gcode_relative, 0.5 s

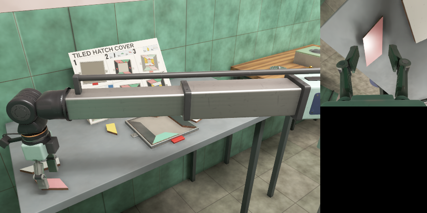R 906 -484 875, 0 0 -100, -56 -83 0, 56. Base. Camera 930 160 1384, -47 -75 -47, -84 55 -3

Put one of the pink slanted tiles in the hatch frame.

G91 G1 X0.2 Y1.3 Z-15.1
